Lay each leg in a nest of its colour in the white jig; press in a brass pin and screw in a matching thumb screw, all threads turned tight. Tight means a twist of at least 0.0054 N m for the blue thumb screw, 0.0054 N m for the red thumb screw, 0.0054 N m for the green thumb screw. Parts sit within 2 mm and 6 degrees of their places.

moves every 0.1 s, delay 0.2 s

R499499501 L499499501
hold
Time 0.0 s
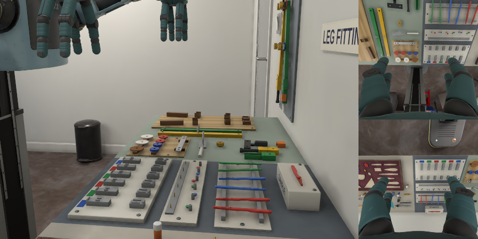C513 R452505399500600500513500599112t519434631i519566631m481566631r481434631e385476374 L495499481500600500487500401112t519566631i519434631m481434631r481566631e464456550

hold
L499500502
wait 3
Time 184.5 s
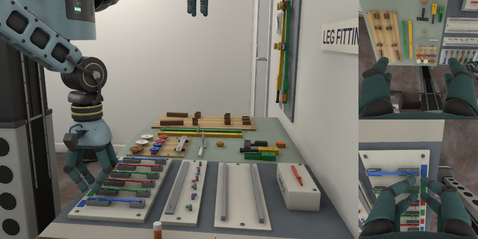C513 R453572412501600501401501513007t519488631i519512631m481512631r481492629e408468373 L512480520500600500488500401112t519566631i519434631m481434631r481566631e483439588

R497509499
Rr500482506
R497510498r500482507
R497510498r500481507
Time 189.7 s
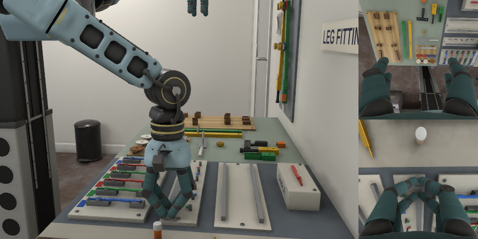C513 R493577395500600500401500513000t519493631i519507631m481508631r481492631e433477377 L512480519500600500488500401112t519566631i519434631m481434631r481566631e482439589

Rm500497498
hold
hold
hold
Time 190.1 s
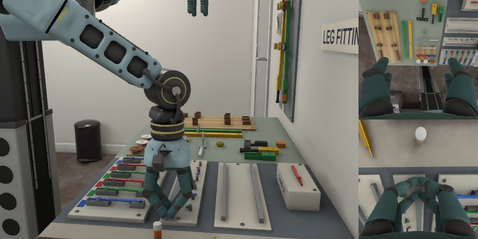C513 R493577395500600500401500513000t519493631i519507631m481508631r481493631e433477377 L512480519500600500488500401112t519566631i519434631m481434631r481566631e482439589

R499498501 L499499501
R499496501e501498501 L499497501e501497499
R499495501e502496501 L499495501e501496499
hold
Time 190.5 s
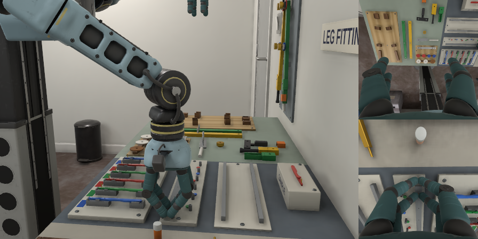C513 R493577395500600500401500513000t519493631i519507631m481508631r481493631e433477377 L513480519500600500488500401112t519566631i519434631m481434631r481566631e482439589

hold
hold
R499497501
R496491501500501500500
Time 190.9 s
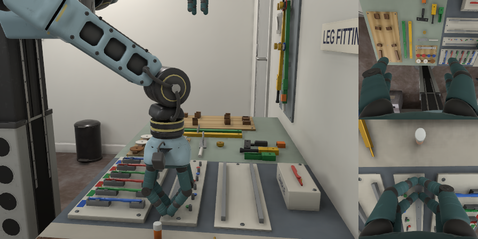C513 R493576395500600500401500513000t519493631i519507631m481508631r481493631e433476377 L512479519500600500488500401112t519566631i519434631m481434631r481566631e483438589

R489485502500504500500
R472483504500511500500
R455484507500518500500
R440489509501523500500
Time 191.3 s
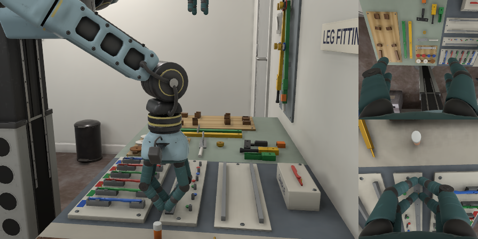C513 R490572395500600499402500518000t519493631i519507631m481508631r481493631e429474376 L513479519500600500488500401112t519566631i519434631m481434631r481566631e483438589

R432493511501526500500
R433498511501526500500
R440502511500524501500
R454506509500519501500
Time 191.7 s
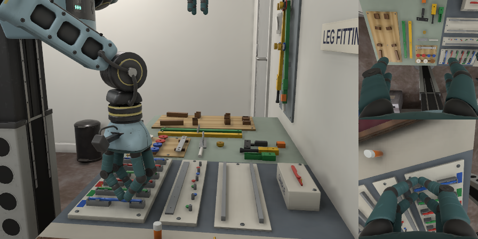C513 R469569398501600500411501545000t519493631i519507631m481508631r481493631e413468373 L512479519500600500488500401112t519566631i519434631m481434631r481566631e483438589

R468508507500513501500
R482507504
R491504502501503501500
hold
